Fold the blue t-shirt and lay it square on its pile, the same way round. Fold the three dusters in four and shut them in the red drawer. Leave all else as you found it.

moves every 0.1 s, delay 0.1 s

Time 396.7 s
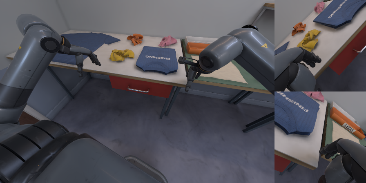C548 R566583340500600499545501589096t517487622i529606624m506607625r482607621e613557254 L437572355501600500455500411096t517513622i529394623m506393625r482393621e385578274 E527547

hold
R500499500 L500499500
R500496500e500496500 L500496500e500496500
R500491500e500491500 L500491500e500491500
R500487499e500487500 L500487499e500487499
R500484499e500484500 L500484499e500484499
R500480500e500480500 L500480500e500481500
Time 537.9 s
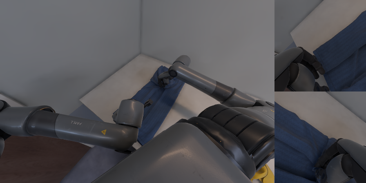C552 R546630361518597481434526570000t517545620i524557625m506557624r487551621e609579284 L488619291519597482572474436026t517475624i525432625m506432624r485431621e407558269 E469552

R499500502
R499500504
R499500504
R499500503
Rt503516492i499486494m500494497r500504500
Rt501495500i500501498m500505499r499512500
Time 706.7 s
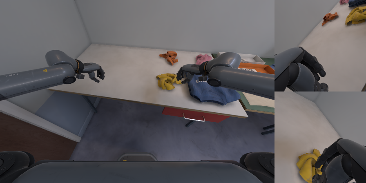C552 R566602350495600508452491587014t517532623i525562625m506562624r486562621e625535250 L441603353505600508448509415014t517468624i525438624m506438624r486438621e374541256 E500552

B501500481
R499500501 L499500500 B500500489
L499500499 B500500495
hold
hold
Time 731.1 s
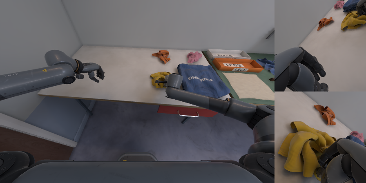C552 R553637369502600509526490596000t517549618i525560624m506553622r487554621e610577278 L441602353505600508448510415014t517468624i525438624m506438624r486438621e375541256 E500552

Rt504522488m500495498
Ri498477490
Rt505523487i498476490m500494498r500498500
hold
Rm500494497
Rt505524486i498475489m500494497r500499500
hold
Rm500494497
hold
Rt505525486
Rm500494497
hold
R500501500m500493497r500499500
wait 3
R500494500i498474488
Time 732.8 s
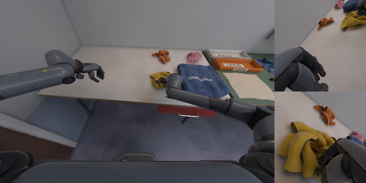C552 R553637369502600509526490596000t517549620i525559625m506552623r487550621e610577278 L441602353505600508448510415014t517468624i525438624m506438624r486438621e375541256 E500552

R501486500
R501481500e504489501
R502480499e505487501
R502479499
R503478499
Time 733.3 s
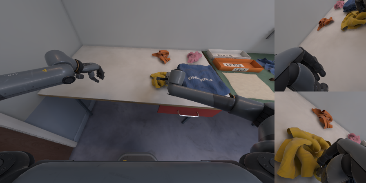C552 R554629369502600509526490596000t517549620i525559625m506552623r487550621e612573278 L441602353505600508448509415014t517468624i525438624m506438624r486438621e375541256 E500552

R503476498500495500500
R504475497501490500500
R506474496501489500500
R507473495501489500500
R508471495501488500500
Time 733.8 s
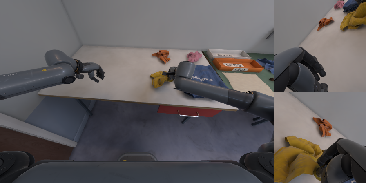C552 R556616367501599511513489599000t517549620i525559625m506552623r487550621e617565274 L441602353505600508448510415014t517468624i525438624m506438624r486438621e375541256 E500552

R509471494501488500500e512472483
R510469493501488500500e511468482
R510467493501489500500
R511466492501489500500
R511468492501489500500
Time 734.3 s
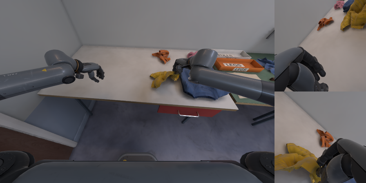C552 R562597364498599513490487599000t516549620i525559625m506552623r487550621e623547263 L441602353505600508448509415014t517468624i525438624m506438624r486438621e375541256 E500552

R507479495501493500500
hold
R501500501
hold
R500500500
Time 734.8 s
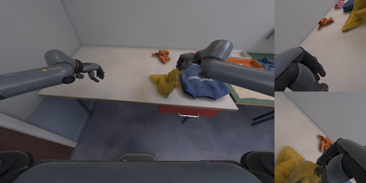C552 R564592363497599514484486598000t516549620i525559625m506552623r487550621e624543259 L441602353505600508448509415014t517468624i525438624m506438624r486438621e375541256 E500552

hold
hold
hold
hold
R498487501503500500500 L504499500500498500500
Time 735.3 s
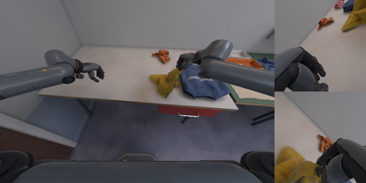C552 R564592363497599514484486598000t516549620i525559625m506552623r487550621e624543259 L441602353505600508448510415014t517468624i525438624m506438624r486438621e375541256 E500552

R495473501506500501500 L509497501500497500500
R493466501507500501500 L512496501500497500500
R492467502507500501500 L512496502500496500500
R492468503507500501500 L514497503500496500500
R492469503507500501500 L515497504500497500500
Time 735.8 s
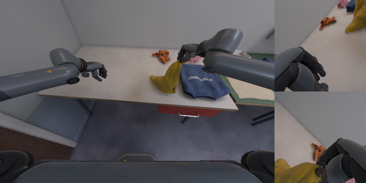C552 R560577364496597524484475596000t516549620i525559625m506552623r487550621e624540258 L446601354504600508453509412014t517468624i525438624m506438624r486438621e375543259 E500552

R491469503507500501500 L516496504500497500500
R490470503507500501500 L516496504500496499500t500503500i500497500m500497500r500497500
R489470503507500501500 L516496504498496496500t500509500i501491500m500491500r499491500
R488470503507500502500 L517496505496497492500t500514500i501487500m500486500r499486500
R487470504507500502500e498497507 L518496507496497489500t500517500i502484500m500484500r499485500
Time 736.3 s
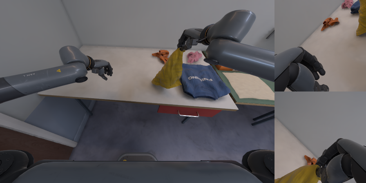C552 R555561366494593537485463592000t516549620i525559625m506552623r487550621e623538259 L455599356508600506459509409026t517474624i525432624m506432624r485432621e377548265 E500552

R486471505507500501500 L520496508496496489500t500515500i501486500m500486500r499487500
R486472505507500501500 L521496509496496489500r499491500
R485472505507500501500 L522496509496497489500
R484472505507500501500 L523495510496497489500
R483473505507500501500 L524495511496496489500
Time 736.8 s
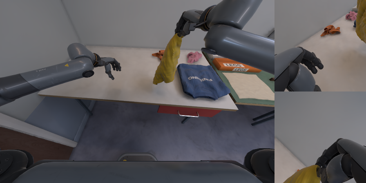C552 R546544370492587549486450585000t516548620i525559625m506552623r487550621e621539268 L468597361530595499468509406059t516491624i527416624m506416624r484415621e381555274 E500552

R482473506507500502500 L526495512497496489500
R483475506506500502500 L525496512497496490500
R489484504504500501500 L515497507498498494500
L505499502
hold
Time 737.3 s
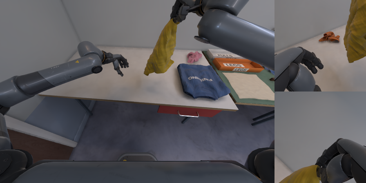C552 R539534372490582556487443581000t516548620i525559625m506552623r487550621e617541275 L478595365542590496473508404059t516491624i527416624m506416624r484415621e386560280 E500552

hold
hold
L500500500
hold
hold
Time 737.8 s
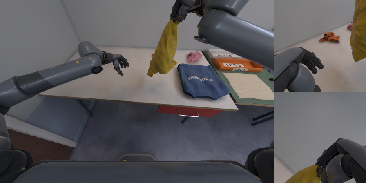C552 R539534372490582557487443581000t516548620i525559625m506552623r487550621e617541275 L478595365542590496473508404059t516491624i527416624m506416624r484415621e386560280 E500552

hold
hold
hold
hold
hold
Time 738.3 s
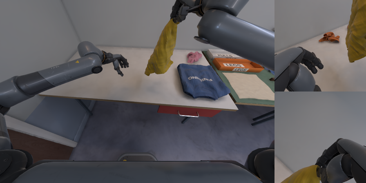C552 R539534372490582557487443581000t516548620i525559625m506552623r487550621e617541275 L478595365542590496473509404059t516491624i527416624m506416624r484415621e386560280 E500552

hold
hold
hold
hold
hold
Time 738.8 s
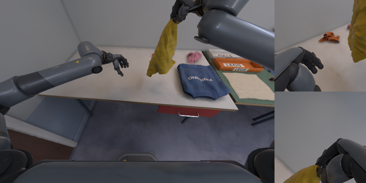C552 R540534372490582557487443581000t516548620i525559625m506552623r487550621e617541275 L478595365542590496473509404059t516491624i527416624m506416624r484415621e386560280 E500552

hold
hold
hold
hold
hold
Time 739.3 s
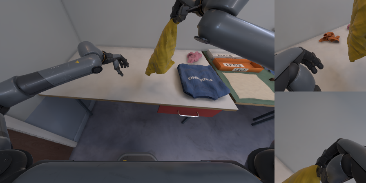C552 R540534372490582557487443581000t516548620i525559625m506552623r487550621e617541275 L478595365542590496473509404059t516491624i527416624m506416624r484415621e386560280 E500552

hold
hold
hold
hold
hold
